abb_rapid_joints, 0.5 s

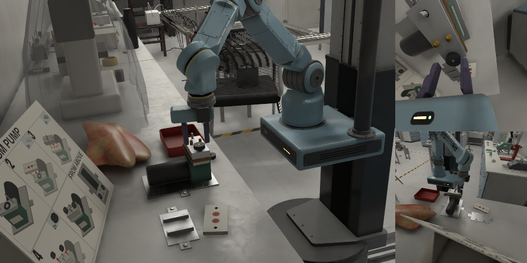R joints -21 40 28 79 -41 78 -48, 522 357 135, -1 0 -100, -98 21 1, 40. Torso joints 399. Camera 754 1292 570, -21 -89 -40, -96 26 -8
MoveAbsJ [-21.3,40.3,28.2,78.8,-41.3,78.1,-48.0], vmax, fine, tool0;
g_MoveTo 40.1;
Set_torso [398.9];

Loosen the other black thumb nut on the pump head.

MoveAbsJ [-30.1,40.3,13.6,74.9,-31.5,78.1,8.1], vmax, fine, tool0;
